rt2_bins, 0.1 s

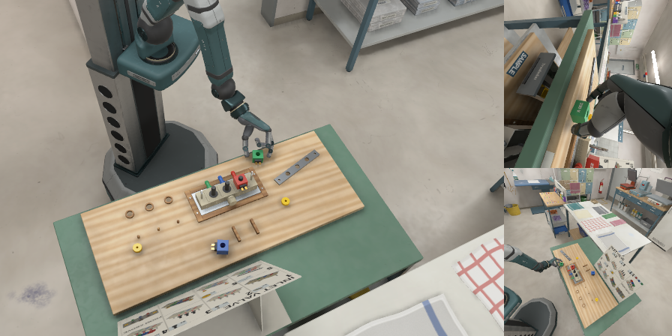R 536 -172 41, 35 -64 -68, 90 42 7, 36, tips 15 12 125, 15 82 125, 6 43 74. Base. Camera 791 -979 1264, -17 51 -84, 90 44 8

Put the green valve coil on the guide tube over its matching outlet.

0 128 128 129 128 128 128 158 128 128 128 128 128 128 128 128 128 128 128 128
